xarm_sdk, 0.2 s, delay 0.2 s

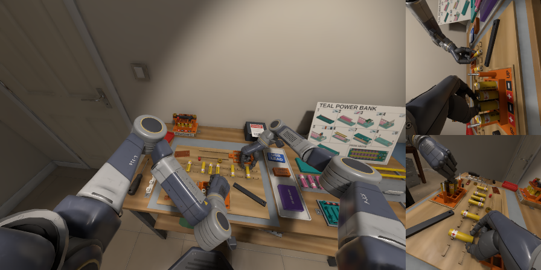R 522 -162 871, -43 0 -90, 0 100 0, 8, tips 15 29 124, 15 62 126, 6 44 74, -10 40 66, -22 39 60. L 373 9 922, 49 47 -74, -74 67 -6, 4, tips 14 -35 124, 16 -62 126, 7 -45 63, -10 -43 56, -22 -42 51. Base. Camera 116 10 1460, 71 9 -69, 13 -99 0
right.set_servo_cartesian([522.4, -162.4, 870.9, -179.9, -25.3, 179.7])
right.set_gripper_position(75)
right.move_thumb(14.7, 29.4, 124.3)
right.move_index(15.3, 61.9, 125.9)
right.move_middle(5.9, 43.9, 74.3)
right.move_ring(-10.1, 40.4, 65.7)
right.move_little(-21.6, 39.2, 59.8)
left.set_servo_cartesian([373.3, 9.4, 922.4, -175.1, 42.2, -129.0])
left.set_gripper_position(31)
left.move_thumb(13.6, -34.9, 123.8)
left.move_index(16.0, -61.8, 125.7)
left.move_middle(6.7, -45.0, 63.1)
left.move_ring(-10.2, -42.6, 55.8)
left.move_little(-22.1, -42.2, 50.8)
base.move(0.0, 0.0, 0.0)

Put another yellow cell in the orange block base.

right.set_servo_cartesian([522.2, -162.6, 870.5, -179.9, -25.3, 179.7])
right.set_gripper_position(0)
right.move_thumb(16.0, 40.0, 121.4)
right.move_index(17.2, 49.9, 122.3)
right.move_middle(5.8, 43.9, 72.3)
right.move_ring(-10.2, 40.9, 65.0)
right.move_little(-20.6, 39.2, 57.8)
left.set_servo_cartesian([372.8, 9.1, 925.6, -175.2, 42.2, -129.0])
left.set_gripper_position(78)
left.move_thumb(14.3, -31.4, 123.8)
left.move_index(15.9, -64.9, 125.9)
left.move_middle(6.6, -45.1, 63.1)
left.move_ring(-10.6, -42.0, 56.2)
left.move_little(-21.5, -41.7, 50.9)
base.move(-0.2, 0.0, 0.0)
